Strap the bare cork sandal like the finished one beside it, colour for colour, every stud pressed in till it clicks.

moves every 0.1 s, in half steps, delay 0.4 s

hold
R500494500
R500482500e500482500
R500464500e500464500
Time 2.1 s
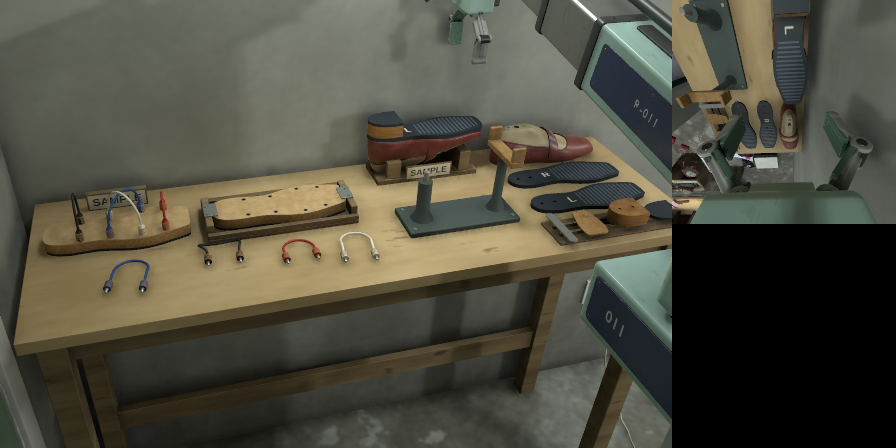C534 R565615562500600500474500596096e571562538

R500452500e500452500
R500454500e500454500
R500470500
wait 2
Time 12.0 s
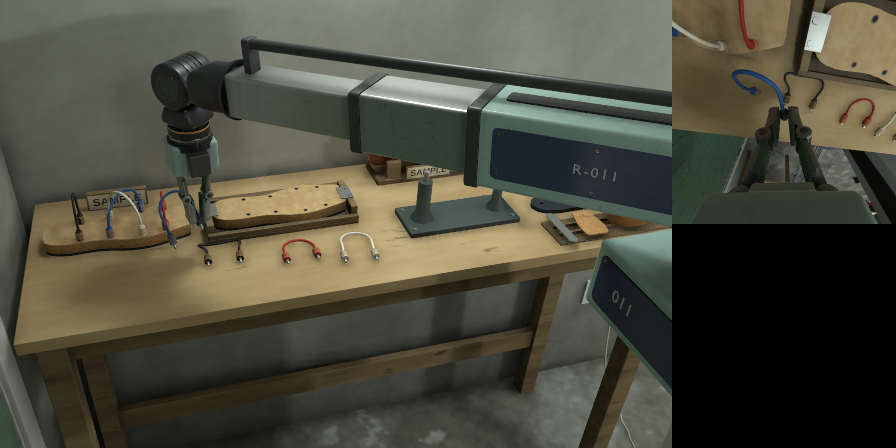C534 R449654485496600505587501549011e472595469

R565492557535468528500
R564494558531468530500
R564496558531470533500
R564498558531470533500
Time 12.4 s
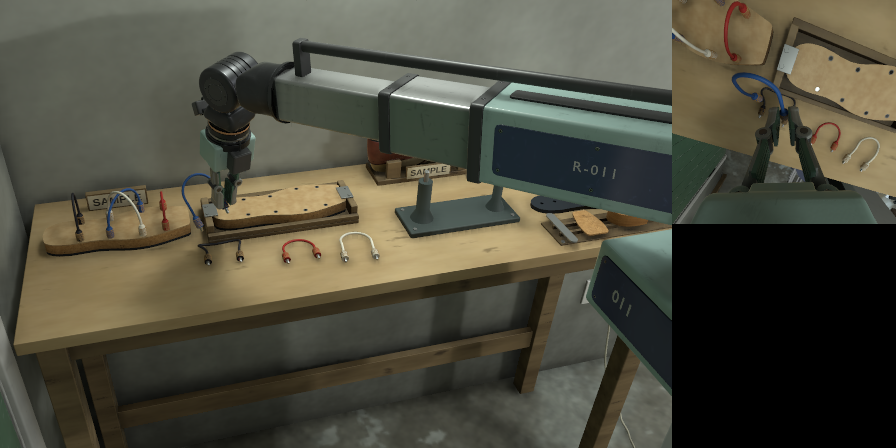C534 R459652493481596523577500563011e490595466

R564500558529470534500
R562500559527468535500
R560502560526468536500
R559504563524468537500
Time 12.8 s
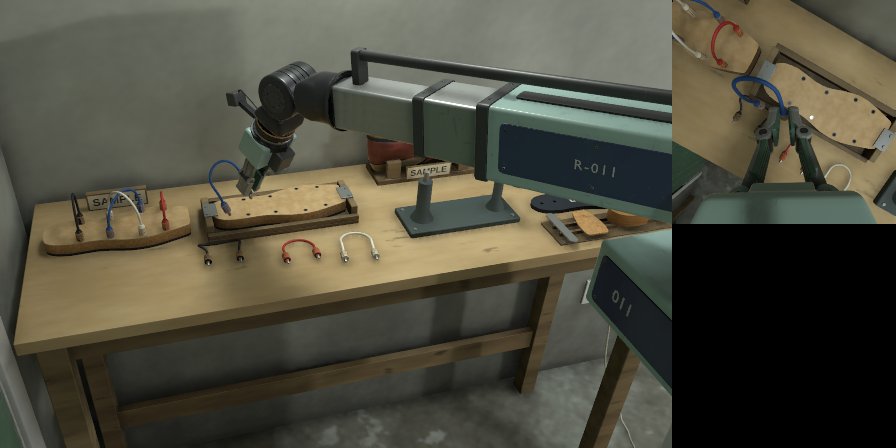C534 R469652502461586533565501576011e510599468

R557508562522470538500
R554510561521472536500
R541514555516480528500
R527514547
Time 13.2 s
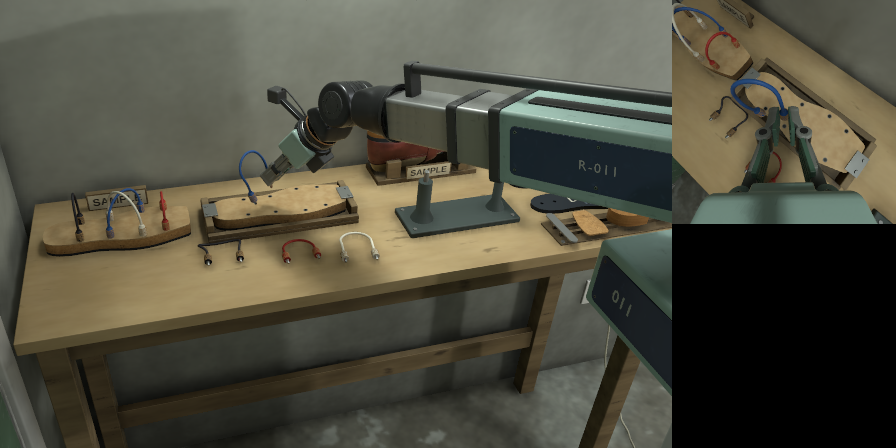C534 R478652511439572535551501586011e529606473

R513512530
R505510516
hold
R500504500
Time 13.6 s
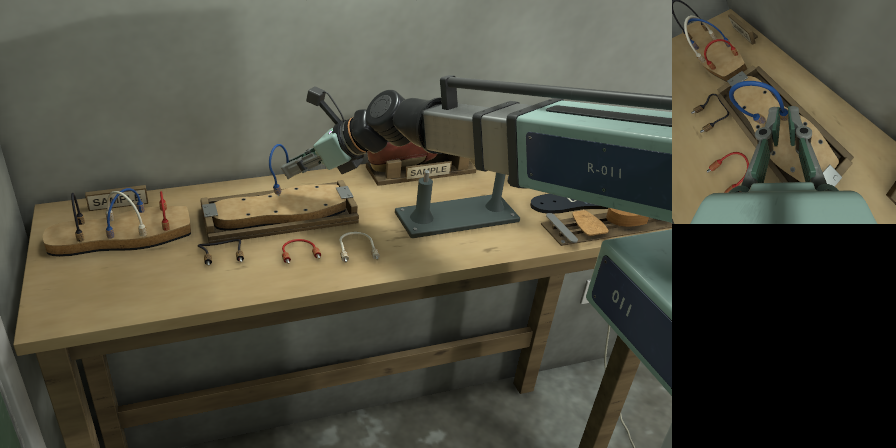C534 R485654520425557533540500592011e542614482

hold
hold
hold
R500512500
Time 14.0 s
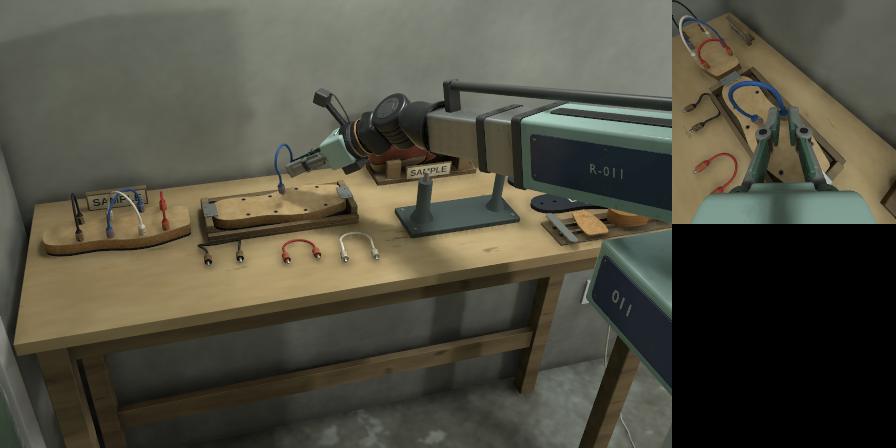C534 R486655522424556533539500592011e543616484

R500524500
R501536502
R501538502
R503532505
